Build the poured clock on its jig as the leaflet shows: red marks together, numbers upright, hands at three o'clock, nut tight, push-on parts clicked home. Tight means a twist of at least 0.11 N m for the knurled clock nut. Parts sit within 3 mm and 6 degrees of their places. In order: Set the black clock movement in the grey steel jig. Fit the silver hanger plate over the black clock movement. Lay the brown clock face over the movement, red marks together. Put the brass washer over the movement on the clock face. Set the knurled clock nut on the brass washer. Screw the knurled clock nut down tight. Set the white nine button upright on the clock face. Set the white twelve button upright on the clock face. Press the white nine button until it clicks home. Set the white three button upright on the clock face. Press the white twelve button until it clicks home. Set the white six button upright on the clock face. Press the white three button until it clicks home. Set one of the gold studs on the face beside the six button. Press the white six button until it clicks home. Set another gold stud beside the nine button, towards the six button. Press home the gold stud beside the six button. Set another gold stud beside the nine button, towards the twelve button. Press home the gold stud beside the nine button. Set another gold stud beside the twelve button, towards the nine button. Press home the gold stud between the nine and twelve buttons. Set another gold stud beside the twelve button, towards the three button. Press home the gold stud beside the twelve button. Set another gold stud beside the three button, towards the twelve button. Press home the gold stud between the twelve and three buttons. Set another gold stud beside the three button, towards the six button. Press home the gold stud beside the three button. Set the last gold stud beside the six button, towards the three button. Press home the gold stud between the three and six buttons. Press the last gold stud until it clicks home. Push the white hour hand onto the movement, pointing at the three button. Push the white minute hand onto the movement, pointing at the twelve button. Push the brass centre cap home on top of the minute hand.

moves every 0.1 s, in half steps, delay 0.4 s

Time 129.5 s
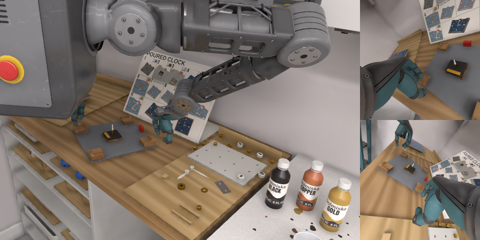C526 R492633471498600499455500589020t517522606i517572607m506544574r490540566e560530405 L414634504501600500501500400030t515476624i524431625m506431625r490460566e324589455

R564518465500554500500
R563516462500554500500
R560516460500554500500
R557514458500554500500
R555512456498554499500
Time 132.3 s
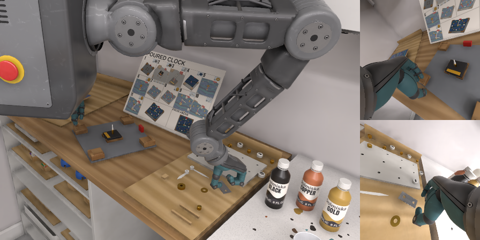C526 R542650435500600500593500537020t517522606i517572607m506544574r490540566e559525401 L414634504500600500501500400030t515476624i524431625m506431625r490460566e325589455

R500516507
R499512504
R500506503
hold
R500500500
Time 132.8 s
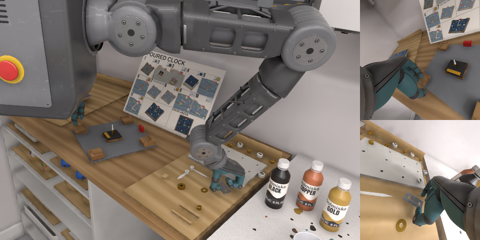C526 R542655438500600500593500537020t517522606i517572607m506544574r490540566e560531402 L414634504500600500501500400030t515476624i524431625m506431625r490460566e325589455

R500500500
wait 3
R500504500
R500508500500502500500
R498508499
hold
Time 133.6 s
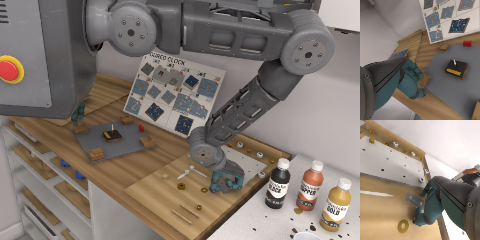C526 R542656438500600500593500537020t517522606i517572607m506544574r490540566e559533402 L414634504500600500501500400030t515476624i524431625m506431625r490460566e325589455

hold
Ri500500501
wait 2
Rt501505500i500496501
hold
Ri500495500
Ri500495500
Rt500501500
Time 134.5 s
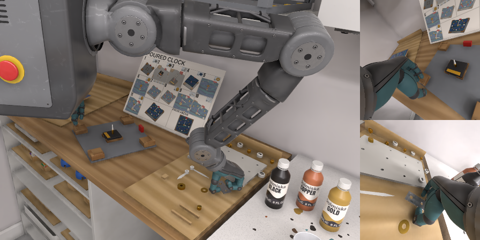C526 R542657438500600500593500537020t516522606i517571607m506544574r490540566e559534402 L414634504500600500501500400030t515476624i524431625m506431625r490460566e325589455

Rt500497500i501495500
Rt499496500
Rt500500499i500499500
Rt500507498i500496498m500500498r500500498
Rt501511497i501492496m500500497r500500497
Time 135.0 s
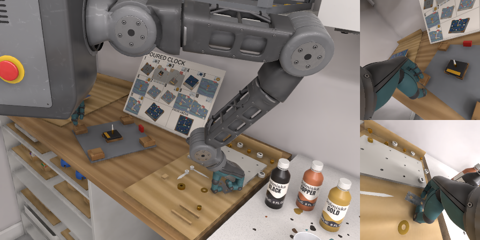C526 R543657438501600500593499537013t517527606i517567607m506544574r490540566e559534402 L414634504501600500501500400030t515476624i524431625m506431625r490460566e325589455

Rt501512497i502490496m500500497
Ri502488495m500500497r500500497
Rm500500497r500500497
Rt501511496m500500497
Rm500500497r500500497
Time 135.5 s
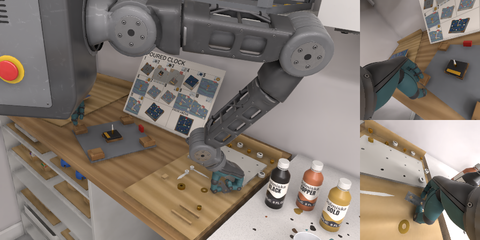C526 R542657438500600500593500537013t517527606i517566607m506544572r490540564e559534402 L414634504500600500501500400030t515476624i524431625m506431625r490460566e325589455

R498500499
R498492499m500500497r500501497
R496480502
R494466505500496500500t501512495m500500497r500501498
R484458515500490500500
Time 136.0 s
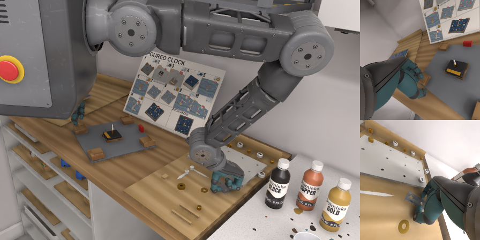C526 R542657438500600500593500537013t517527606i517566607m506544568r490540560e559534402 L414634504500600500501500400030t515476624i524431625m506431625r490460566e325589455

R468458526500484500500
R452460541502476501500i502489495m500501498r500501499
R438464549500468500500
R430470557500462500500
R421480566500458500500
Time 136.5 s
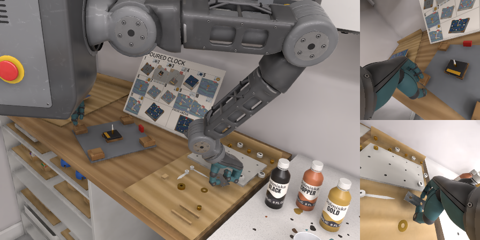C526 R540650440500600499591500541013t517527607i517565607m506544564r490541557e560528401 L414634504501600500501500400030t515476624i524431625m506431625r490460566e325589455

R419484572500454500500
R419488572500454500500
R417488571502456501500
R414488568502456501500
R414486565499454502500
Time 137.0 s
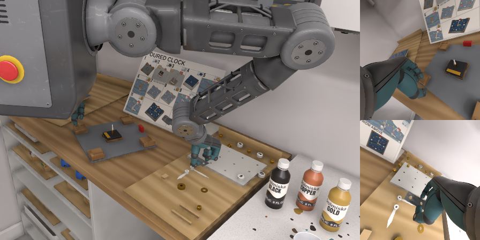C526 R523642454500600499574500567013t517527607i517565607m506545562r490542556e560530402 L414634504500600500501500400030t515476624i524431625m506431625r490460566e325589455

R415486564500454500500
R415488567500454500500
R415494567500454500500
R416496569502454501500e476556545
R416498569502454501500
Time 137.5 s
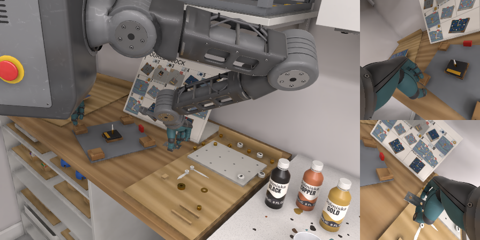C526 R502639472500600499542501591013t517527607i518565607m506545562r490542556e558543406 L414634504500600500501500400030t515476624i524431625m506431625r490460566e325589455

R416500569500454500500
R414500568500454500500t500512494r500501499
R415502567500456500500
R421504566500458500500
R427506561499460502500
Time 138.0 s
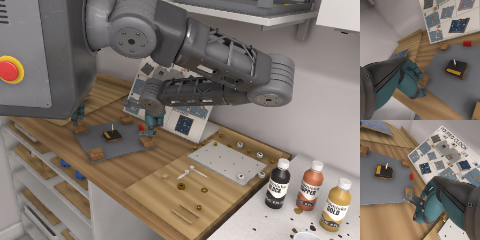C526 R480638490500600500502500600013t517527607i517565607m506545562r490542556e553558416 L414634504500600500501500400030t515476624i524431625m506431625r490460566e325589455

R435506554500464503500
R445506544502470501500e466510549
R455508534500476500500
R467508528500482500500
R478512519500488500500
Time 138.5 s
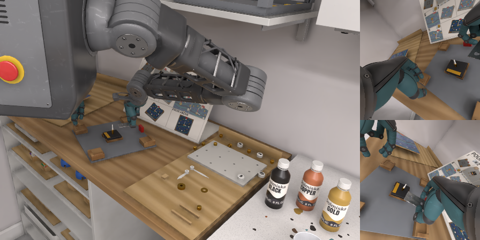C526 R460639507500600499465501594013t517527607i517565608m506545562r490543555e543570432 L414634504500600500501500400030t515476624i524431625m506431625r490460566e325589455

R487508510502494501500
R495504504
R500502500
R503502500500500500500
R500500500
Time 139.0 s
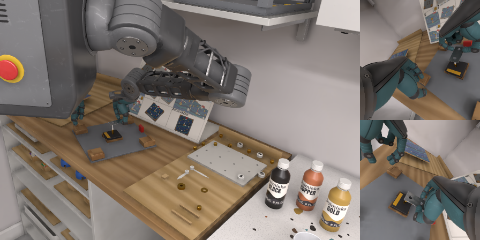C526 R450641514500600500449501586013t517527607i517565608m506545562r490543555e535572442 L414634504500600500501500400030t515476624i524431625m506431625r490460566e325589455

R500500500
hold
hold
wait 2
R501502498499504502500
R502506497499506504500
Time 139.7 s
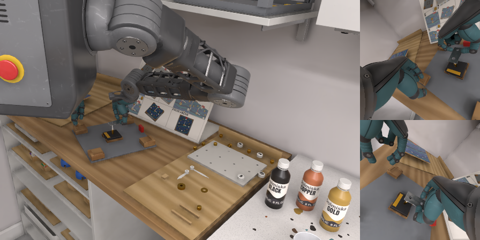C526 R450642515500600500449500586013t517527607i517565608m506545562r490543555e535572442 L414634504500600500501500400030t515476624i524431625m506431625r490460566e325589455

R501516498
R500522500
R499524502
R500524500
R500522500
R500520500
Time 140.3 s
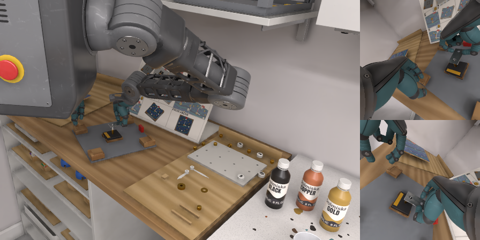C526 R450644514498600500451499587013t517527607i517565608m506545562r490543555e535573441 L414634504500600500501500400030t515476624i524431625m506431625r490460566e325589455

R500518500
R500516500
R500514500
R500512500
R500510500
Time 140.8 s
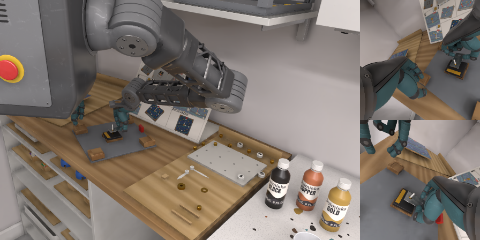C526 R450649514498600500451499587013t517527607i517565608m506545562r490543555e533576441 L414634504500600500501500400030t515476624i524431625m506431625r490460566e325589455

R500508500500502500500
Rt499512494i502489496
hold
hold
hold
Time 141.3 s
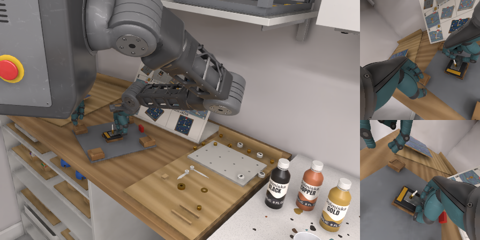C526 R450653514498600500451499587013t517527607i517565608m506545562r490543555e532577441 L414634504500600500501500400030t515476624i524431625m506431625r490460566e325589455

hold
hold
hold
R500502500t501506497i501494497 L500484500
Rt501500500i500499500 L500466500
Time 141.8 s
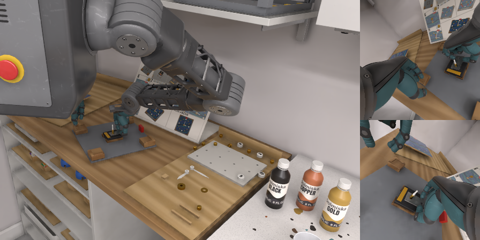C526 R450653514498600500452499588013t516528606i518566609m506545562r490543555e532577440 L414634504500600500501500400030t515476624i524431625m506431625r490460566e325589455

Rt500498500i500502500 L500448500
R500498500t499495500i500504500 L500442500e500486520
R500486500t499496500 L500448500
R502470501t500498500i499503499m500499505r500498504 L499460502
R502454501t501500500m500499506r500497506e515476506 L500480500
R501442498m500500506r500498508 L500492500
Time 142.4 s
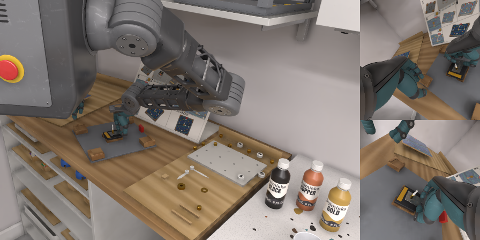C526 R450653514498600500452499588014t516527606i518567609m506545562r490543555e532577440 L414627504501600501501501400030t515476624i524431625m506431625r490460566e325588456

R500426500m500500506
R498418499500502500500i500499500m500500506r500500505
R500420500500504500500
R500434500498506499500
R500452500m500500501
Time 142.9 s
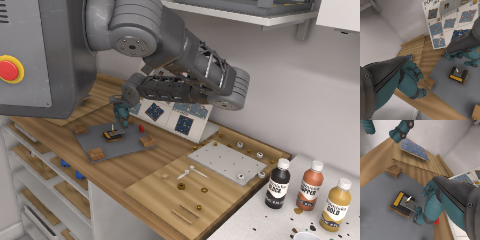C526 R450643514498600500452499588019t516524606i517571608m506544568r490541562e535574441 L414620504501600500501500400030t515476624i524431625m506431625r490460566e325586459

R500466500500504500500
R500482500
hold
hold
hold
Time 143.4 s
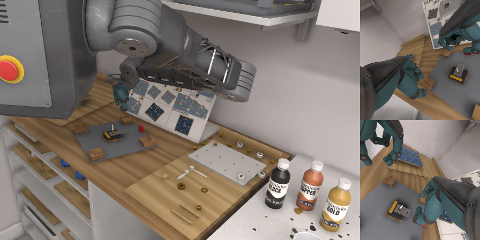C526 R450626514498600500455500589018t516524606i517570608m506544574r490541566e538568442 L414620504500600500501500400030t515476624i524431625m506431625r490460566e325586459

B500500499
B500500490
B500500474
B500500455
B500500441
B500500434
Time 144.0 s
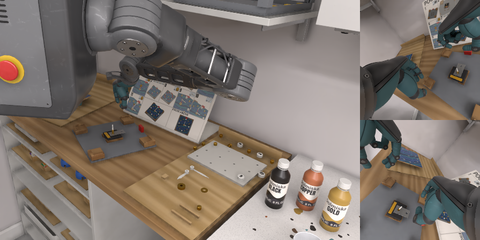C526 R450625514498600500456499590018t516524606i517570608m506544574r490541566e538568442 L414620504500600500501500400030t515476624i524431625m506431625r490460566e325586459

B500500433
B500500439
B500500450
B500500468
B500500486
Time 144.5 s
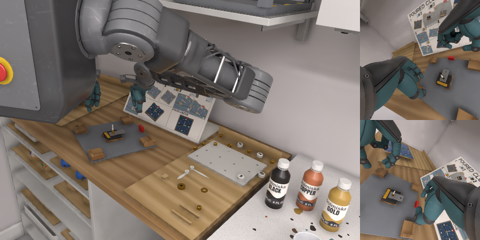C526 R469625507498600500471499596018t516524606i517570608m506544574r490541566e544568422 L431620503500600500485500401030t515476624i524431625m506431625r490460566e336586473

hold
hold
hold
hold
R500486507500496500500t500499500i500501500 L497502510501504506500
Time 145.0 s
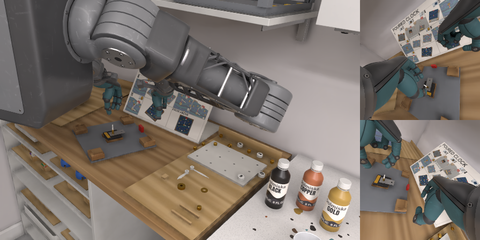C526 R485625498498600500486499599018t516524606i517570608m506544574r490541566e547568403 L447620499500600500470500405030t515476624i524431625m506431625r490460566e349586484

R498472516500492500500 L494504521502508511500
R498462536500482500500 L490504533504512518500
R495464554498470499500 L487506538503516522500
R494468571498460499500 L482504547502518527500
R493474580500456500500 L480506550501520528500
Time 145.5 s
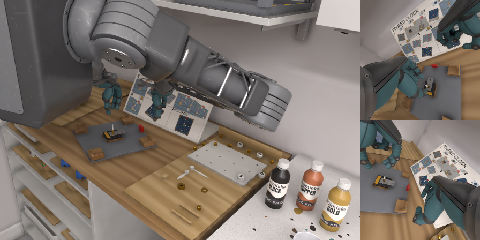C526 R485623499498600500484499599018t516524606i517570608m506544574r490541566e547568403 L446620501498600501469500405030t515476624i524431625m506431625r490460566e348585484

R493482580501456498500 L479506552500522530500
R494486575501458498500 L477506550500524530500
R494492568501462498500 L474502551498524529500
R497496560500466500500 L474502548496524529500
R496500549500472500500 L474504548496524529500
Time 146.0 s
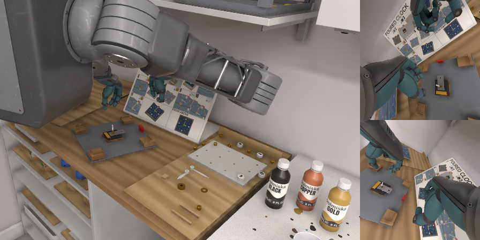C526 R484615515499600499455500589019t516523606i517571608m506544574r490541566e544564415 L442622512477597505455494411030t515476624i524431625m506431625r490460566e350580489

R497502540501478498500 L475504546494524528500
R498504526501486498500 L472502544492524527500e503470520
R498506516501490498500 L470502543490524527500
R500506507 L470502543490524527500
L472502541488526526500
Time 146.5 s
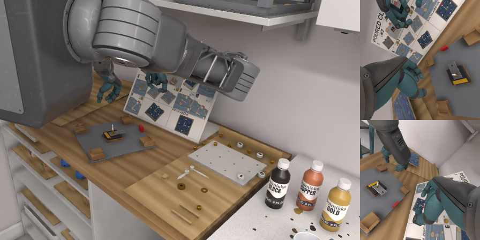C526 R483614531500600499431501572019t516523606i517571608m506544574r490541566e535562431 L434622525454588511441478422030t515476624i524431625m506431625r490460566e351574494

L470500540488526523500
L468502539488526523500
L470504537486526522500
R500500500 L471504536484526521500
L469502534483528520500
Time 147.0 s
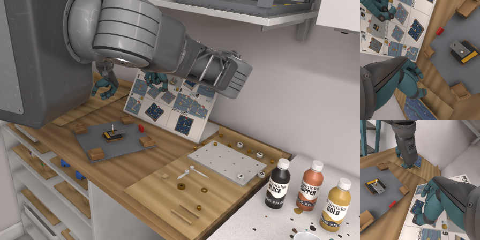C526 R483615534501600500426501568019t516523606i517571608m506544574r490541566e531562435 L426622536437576516433457439030t515476624i524431625m506431625r490460566e352567498

L470504533483528520500
L470506530481528518500
L473506530481528516500
L470506530479528514500
L471508528480528513500
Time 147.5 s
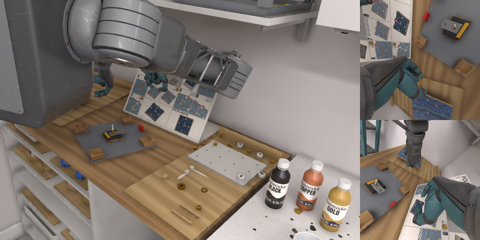C526 R483615534501600500426501568019t516523606i517571608m506544574r490541566e531562435 L418623546428565523432437463030t515476624i524431625m506431625r490460566e352563500

L474508525480530513500
L473508522480530510500
L473510522478530509500
L474512521478528509500e500486503
L478512516480526507500e505490504
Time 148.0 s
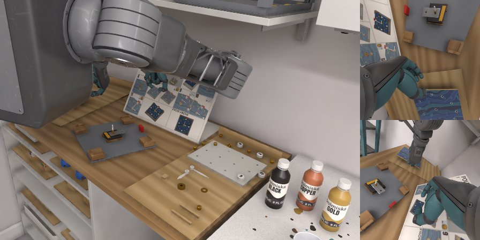C526 R482615534501600500426501568019t516523606i517571608m506544574r490541566e531562435 L411624554426559531436424492030t515476624i524431625m506431625r490460566e353560502

L482510514482524504500
L484510511486520502500
L490508507489514502500
L495504504494508501500
hold
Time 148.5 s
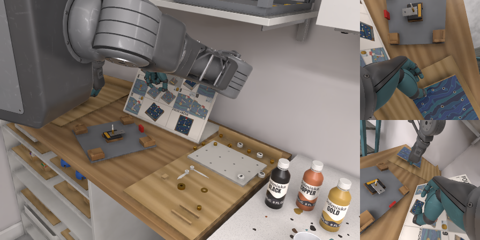C526 R483615534501600500426501568019t516523606i517571608m506544574r490541566e531562435 L404627560430560539444420524030t515476624i524431625m506431625r490460566e353558503

L500500500
hold
hold
hold
hold
Le501506498
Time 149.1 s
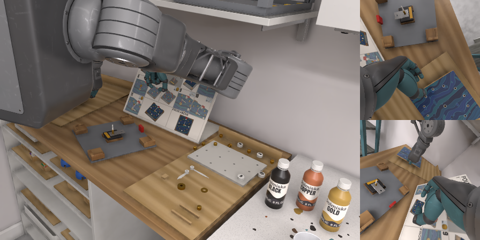C526 R482615534501600500426501568019t516523606i517571608m506544574r490541566e531562435 L403628561432562541447421531030t515476624i524431625m506431625r490460566e353558503

Le503528490
L500500500e505542484
Le507546480
Le510544480
Le511544478
L500500500e514542478
Le518540476
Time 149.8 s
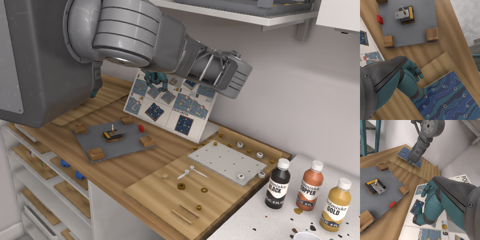C526 R483615534501600500426501568019t516523606i517571608m506544574r490541566e531562435 L403628561433562540447421531030t515476624i524431625m506431625r490460566e354562501

Le521540476
Le524538475
Le524536475
L500500500
hold
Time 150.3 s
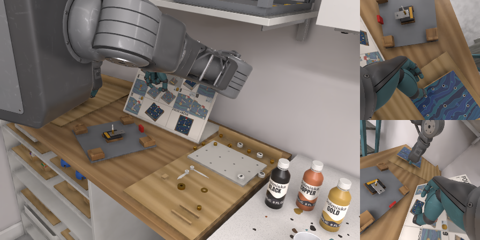C526 R482615534501600500426501568019t516523606i517571608m506544574r490541566e531562435 L403628561433562540447421531030t515476624i524431625m506431625r490460566e357573495

hold
hold
hold
L488524506
L478550513
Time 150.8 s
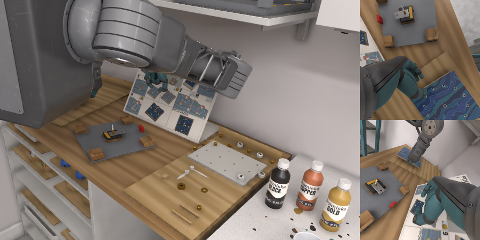C526 R482615534501600500426501568019t516523606i517571608m506544574r490541566e531562435 L403628561432562541447421531030t515476624i524431625m506431625r490460566e361580491

L468572516
L468574519
L463564522
L459544524
L459522524
L464508521
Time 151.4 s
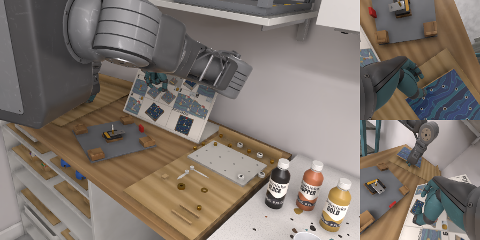C526 R482615534501600500426501568019t516523606i517571608m506544574r490541566e531562435 L399637563432561540447421531030t515476624i524431625m506431625r490460566e361581490

L472500517503500502500
L479496512504500508500
L491492506508500516500
L500490500513500522500
L509490494517500528500
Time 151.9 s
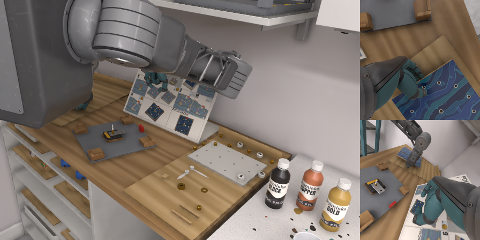C526 R482615534501600500426501568019t516523606i517571608m506544574r490541566e531562435 L389647569432561541447421531030t515476624i524431625m506431625r490460566e360581490

L509492494519500532500
L509492494519500534500
L508492496519500534500m501500500
L508492496518500533500
L508492496519500532500
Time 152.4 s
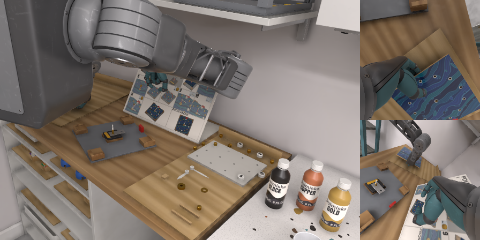C526 R482615534501600500426501568019t516523606i517571608m506544574r490541566e531562435 L387645571424547545460412524030t515476624i524430625m506431626r490460566e361580490

L508494496519500532500m500500499
L506496495517500530500i500501500
L505494496515500526500
L504496498512500521500m500501500
hold
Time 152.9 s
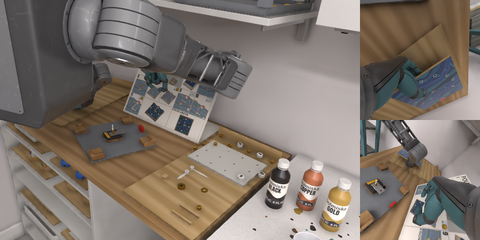C526 R483615534501600500426501568019t516523606i517571608m506544574r490541566e531562435 L388641570415515551487401507031t515476624i524430625m507430626r490460566e370580489

hold
hold
L500500500500500500500
L500500500i500501500
Lt500495500m500505500
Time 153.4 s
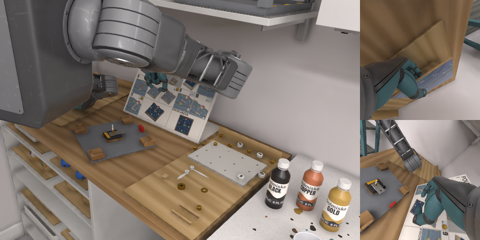C526 R483615534501600500426501568019t516523606i517571608m506544574r490541566e531562435 L390639569415491551508400495031t515476624i524430625m507430625r490460566e381579488

Li500501500
Lt500495500i500500499m499500500
Lt500495500i500499500
Lt500496500i500499500m500498500
Lt500496500
Lt500496500
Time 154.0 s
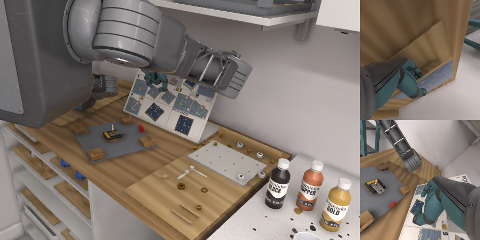C526 R482615534501600500426501568019t516523606i517571608m506544574r490541566e531562435 L389639569415491551508400495026t515473625i524431625m507433626r490460566e381579488

Lt500496500
Lt500496500
Lt500496500
Lt500496500
Lt500496500
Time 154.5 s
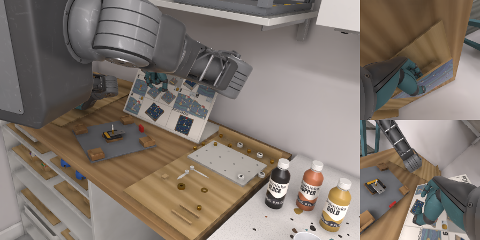C526 R483615534501600500426501568019t516523606i517571608m506544574r490541566e531562435 L389639569415491551508400495021t515466625i524430625m507430626r490460566e381579488

Lt500496500
hold
Lt500492497i499505499m500506498r500500499
Lt502480490i499511497m499512495r500500497
Lt504470482i498517495m499518493
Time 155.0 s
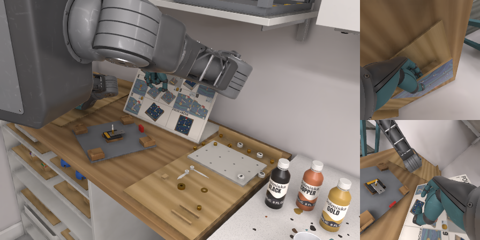C526 R482615534501600500426501568019t516523606i517571608m506544574r490541566e531562435 L389639569415491551508400495016t515460625i524430625m507430626r490460566e381579488

Lt504472483i498516495m499516493r500500497
Lt504474484r500500497
hold
Lr500500497
Lr500500497
